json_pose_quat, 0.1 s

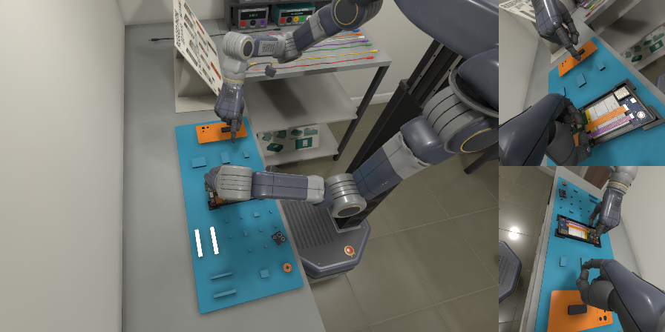R 416 -157 874, -10 -16 -98, 48 86 -19, 0, tips 33 78 94, 29 110 121, 5 40 64, -10 37 59, -22 38 55. L 488 66 829, 1 7 -100, -13 99 7, 5, tips 17 -32 106, 18 -61 108, 6 -43 73, -10 -41 65, -21 -39 59. Base. Camera 553 447 1518, -18 -55 -82, -97 24 5
{"right": {"position": [0.416, -0.157, 0.874], "rotation": [0.027, -0.251, -0.963, 0.091], "gripper": 0.000, "thumb": [0.033, 0.078, 0.094], "index": [0.029, 0.110, 0.121], "middle": [0.005, 0.040, 0.064], "ring": [-0.010, 0.037, 0.059], "little": [-0.022, 0.038, 0.055]}, "left": {"position": [0.488, 0.066, 0.829], "rotation": [0.008, -0.063, 0.997, 0.035], "gripper": 0.005, "thumb": [0.017, -0.032, 0.106], "index": [0.018, -0.061, 0.108], "middle": [0.006, -0.043, 0.073], "ring": [-0.010, -0.041, 0.065], "little": [-0.021, -0.039, 0.059]}, "base": [0.000, 0.000, 0.000]}

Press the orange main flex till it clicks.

{"right": {"position": [0.415, -0.157, 0.874], "thumb": [0.033, 0.078, 0.095], "little": [-0.022, 0.037, 0.055]}, "left": {"position": [0.478, 0.092, 0.832], "rotation": [0.005, -0.096, 0.995, 0.034], "thumb": [0.017, -0.032, 0.107], "middle": [0.006, -0.043, 0.074], "ring": [-0.010, -0.040, 0.066], "little": [-0.021, -0.040, 0.059]}}
